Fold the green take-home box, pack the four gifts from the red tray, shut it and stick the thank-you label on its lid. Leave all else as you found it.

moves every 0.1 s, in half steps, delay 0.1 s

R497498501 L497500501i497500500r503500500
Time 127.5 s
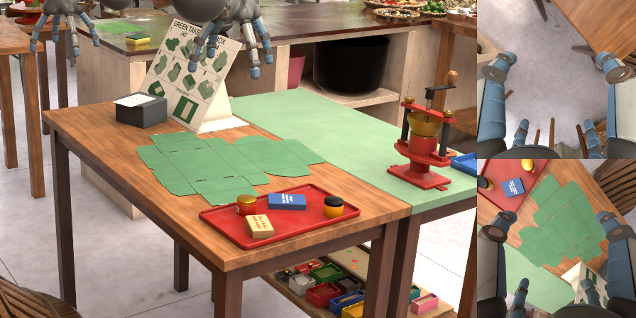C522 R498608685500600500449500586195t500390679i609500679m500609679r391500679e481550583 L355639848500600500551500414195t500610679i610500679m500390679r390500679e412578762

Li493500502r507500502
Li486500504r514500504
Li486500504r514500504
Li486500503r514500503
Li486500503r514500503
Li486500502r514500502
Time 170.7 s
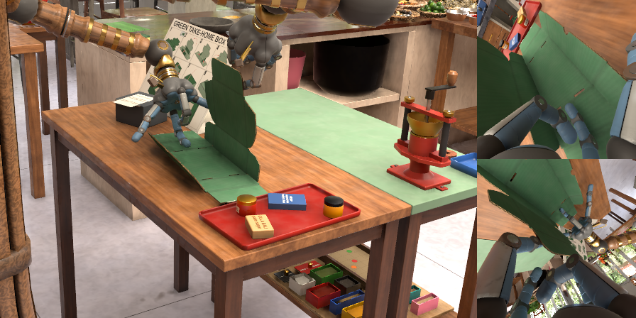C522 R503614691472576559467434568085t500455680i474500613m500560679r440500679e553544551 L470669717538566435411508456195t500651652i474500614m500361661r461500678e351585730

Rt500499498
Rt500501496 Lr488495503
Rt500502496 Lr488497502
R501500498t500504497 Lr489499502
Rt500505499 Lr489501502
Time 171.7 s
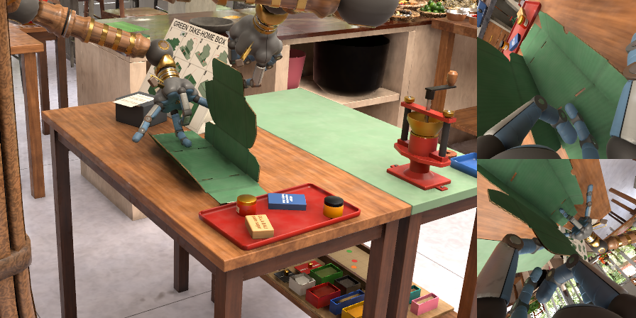C522 R503614691472576559467434568080t500461680i474500613m500560679r440500679e553544550 L471669717538566435410509457195t500651652i474500614m500361661r461501678e352585730

Rt500489499 Lt500479516m500512508
Rt500493497 Lt500480512m500512507r487499503
R498500499t500493497 Lt500479510m500513507r487498503
Rt500497496 Lt500474511m500513506
Rt500503497 Lt500473510m500513506
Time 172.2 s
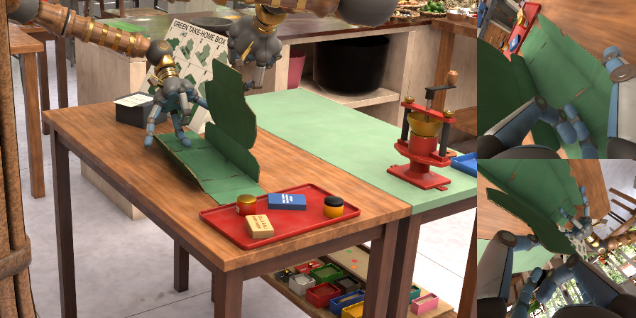C522 R503614691472576559467434568090t500450679i474500613m500560679r440500679e553544551 L470668717537565434410508457195t500622674i474500614m500377672r460499678e352585730

Rt500510498 Lt500475507m500513505r489501502
Rt500511500 Lt500484503m500513505r489502502
Lm500513504r489503501
hold
Rt500504500
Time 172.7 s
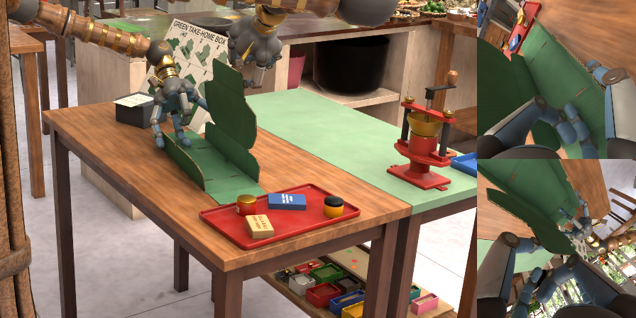C522 R503614691472576559467434568081t500460676i474500613m500560679r440500679e553544551 L470669717538565434410508457172t500590684i474500614m500398680r461500677e352585730

Rt500506500
Rt500507499
hold
R501500498
R507500499
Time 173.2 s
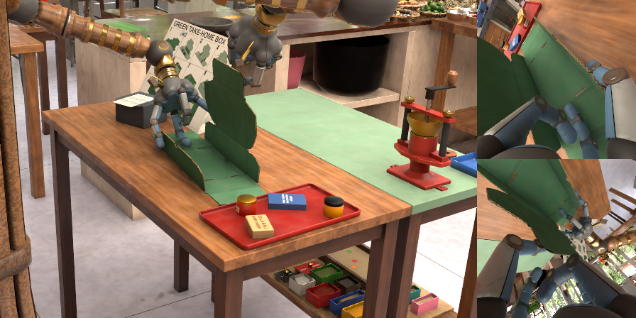C522 R503614691472576559467434568074t500467676i474500613m500560679r440500679e553544551 L470669717538565434410509457170t500590683i474500614m500401680r461500676e352585730

R513498495 L502506496
R519498489 L507506499497502501500
R526498470 L509504500496502503500
R535494441e499494437 L507504499496502505500
R534494425499496497500 L505504498496502505500r488495503
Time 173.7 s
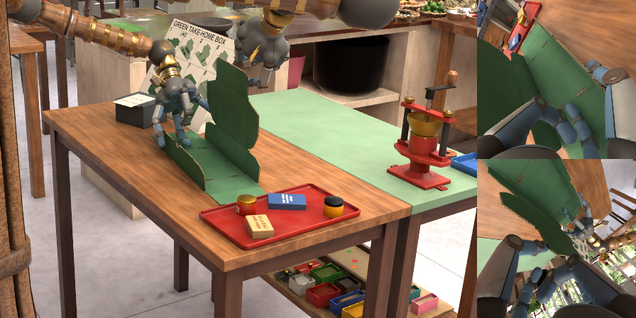C522 R508614687472576559467435568073t500468676i474500613m500560679r440500679e552544546 L471669717536565434410506457169t500590683i474500614m500401681r462504676e354585730

R527500426499490493500 L503506499496500505500m500501500r487491503
R517512428497482488500 L501506498
R518520422495474482500e494486448 L501506498r487491503
R520532418495470478500e492486456 L501508498496502498500r487491503
R518552426494468475500e494494466 Lr487491503
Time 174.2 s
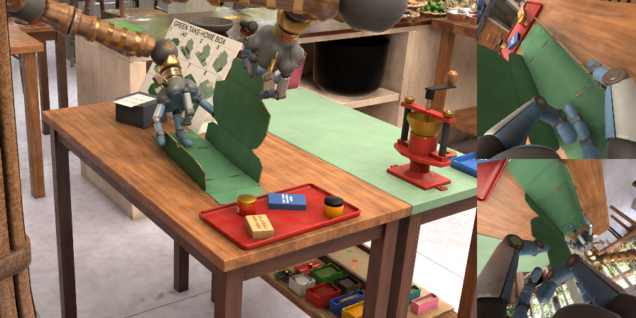C522 R514616667472579555453439564073t500468676i474500613m500560679r440500679e551541528 L471669718534566433410502456169t500590683i474500614m499402680r462502676e356584731

R513572442493470477500e497506488
R509584462493472479500e501516512
R506592474493472479500e504520524
R503594479495472478500e503526530
R502592481495474478500e504524529
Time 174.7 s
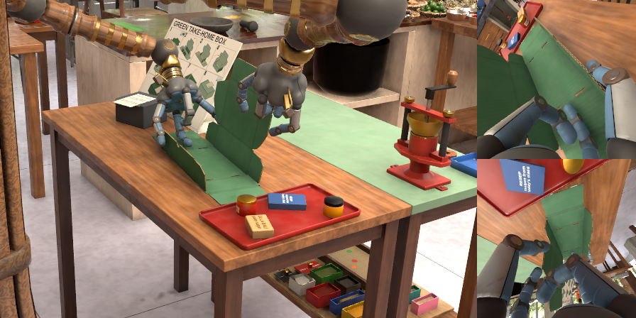C522 R518638652476588542423457547073t500468676i474500613m500560679r440500679e550543524 L471669718534566433410501456169t500590683i474500614m499401680r463500676e357584731

R503590479494474479500e503524535
R502584481496476480500e502524532
R503570486497480483500
R501546489497488488500
R501520494
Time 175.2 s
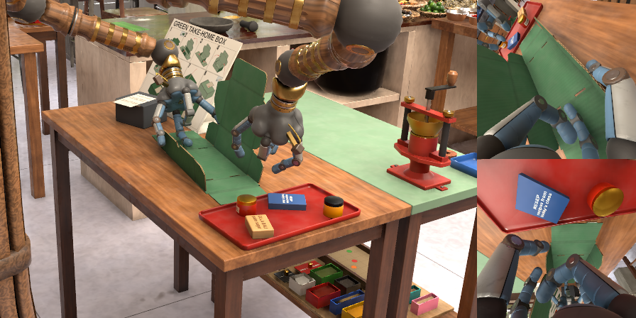C522 R520661648483592535409472529073t500468676i474500613m500560679r440500679e550550531 L471669718534566433410501456169t500590683i474500614m499401680r463500676e357584731

R499502497
R498498499500500500500
hold
hold
Rt500491502
Rt500489503
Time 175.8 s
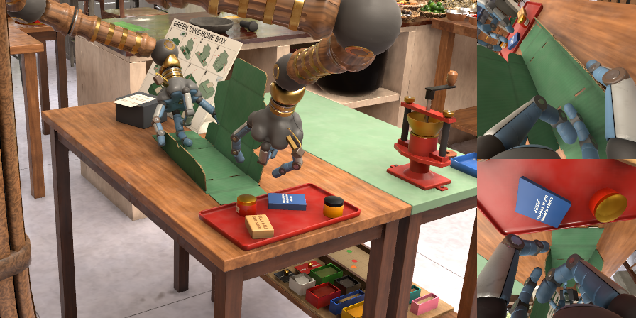C522 R520662647484593534408474529073t500467676i474500613m500560679r440500679e550551531 L471669718534566433410501456169t500590683i474500614m499401680r463500676e357584731

Rt500490503
hold
hold
Rt500499500
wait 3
Lm501514502r487501503
hold
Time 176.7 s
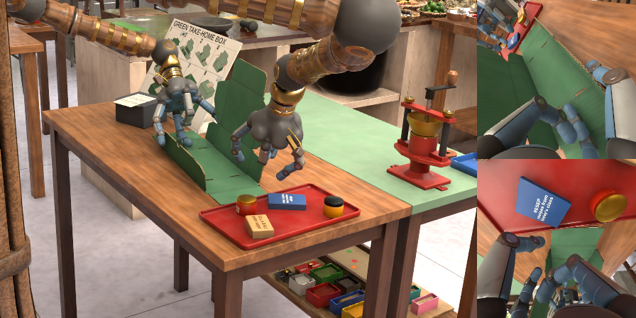C522 R520662647484593534408474529085t500455679i474500613m500560679r440500679e550551531 L471669718534566433410501456169t500590683i474500614m499401680r463500676e357584731

Lm501511502r487501503
Lt500496501m502503502
Lm502501501r487497504
Lr487495504
Lt500498500m502503500r487493503
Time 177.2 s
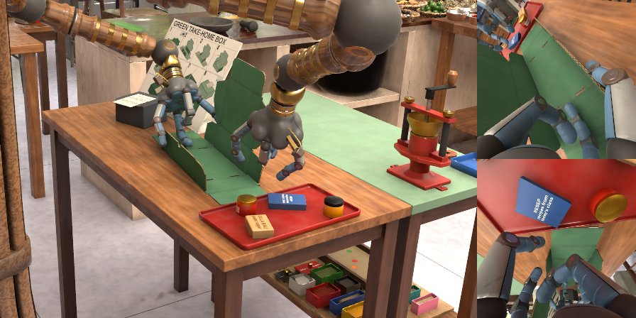C522 R520662647484593534408473529085t500455679i474500613m500560679r440500679e550551531 L472669718534565433410502456160t500588684i474500614m500409682r463502676e357584731

hold
hold
hold
L502506496m499514501r487499503
hold
Lt500498500
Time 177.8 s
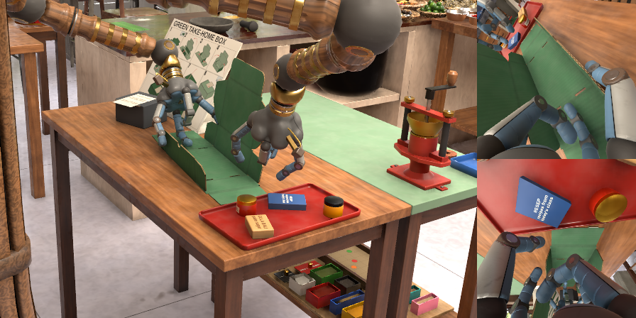C522 R520662647484593534408473529085t500455679i474500613m500560679r440500679e550551531 L472669718534566433410502456158t500588684i474500614m500411682r463501676e357584731

Lt500497500m501508501r487496503
Lr487494503
Lr487492503
Lr487491503
hold
hold
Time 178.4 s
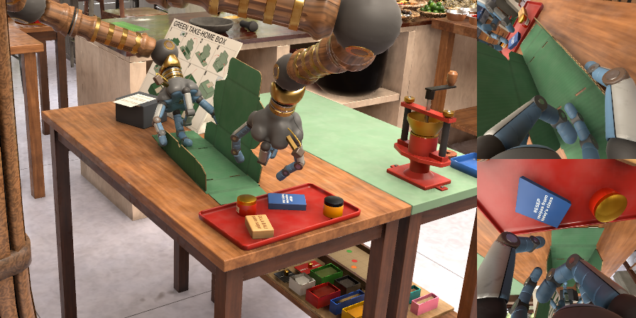C522 R520662647484593534408473529085t500455679i474500613m500560679r440500679e550551531 L472669718534566433410502456154t500587683i474500614m500414682r463501676e356584731

R485480504497520507500
R469468509493540514500
R455482514492548516500
R446508516491550518500
R440524518490550520500e489562523
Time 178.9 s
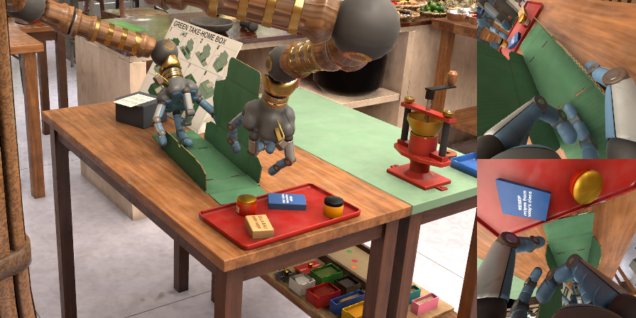C522 R514658649484593534420468551085t500455679i474500613m500560679r440500679e550554531 L472669718534566433410502456154t500587683i474500614m500414682r463500676e356584731

R440530518491550518500
R444532515492548516500
R452534512493542514500
R470538507496524509500
R488542503498508504500 L502504496
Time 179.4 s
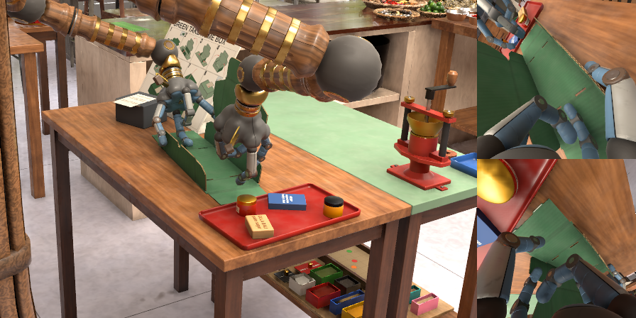C522 R499666654484593534457463582085t500455679i474500613m500560679r440500679e545573535 L472669718534566433410502456154t500587683i474500614m501414682r463500676e356584731

R498534499 L500498496501502498500
R500522500 L499490497500500500500
R500512500t500497501 L497488496500500500500
R499508502503496499500t500494503 L495490497500500500500r489508502
R497506505502494501500t500490505 L487494498499496497500r489509502
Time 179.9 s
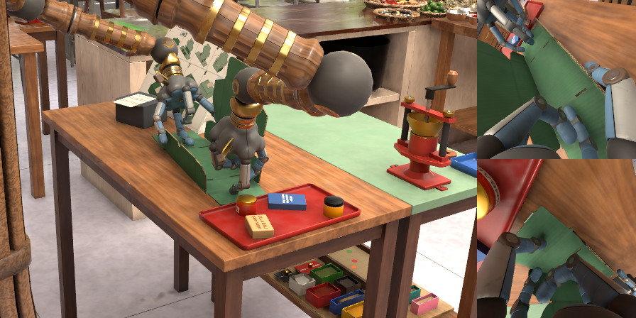C522 R498673654484593533460464584081t500460677i474500613m500560679r440500679e543578536 L472667717534566434411502455153t500587683i474500614m499414682r457494678e355583731

R498506508502494501500t500487505 L483496498499494497500r489509502
R497508512502490501500t500485505 L477500498500492500500t500498500m504505500r489509501
R497508514504488500500t500482505 L473500496500490500500m504503500r489506501
R498510517504486500500t500482505 L467500495498488499500t500497500r489503501e453500497
R500512518504484502500t500483504 L462500495498488499500
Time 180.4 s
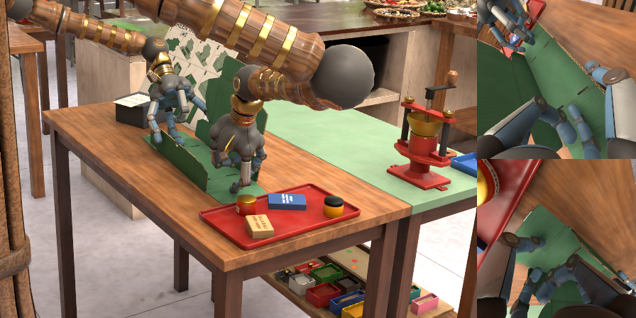C522 R497672656482593531454464582084t500456678i474500613m500560679r440500679e544576540 L467667717539567436414502449150t500587683i474500614m499417682r453504678e347583731

R499514520504482502500e504492529 L462500495501486498500
R498514521504482502500t500487504e504492529 L461500494501484498500
R495514524505480503500t500490503e501498530 L457500492499484497500
R493514528505480503500t500493503e499502530 L455500492499482497500
R492514530505480503500t500496503e498504532 L455500492498482499500
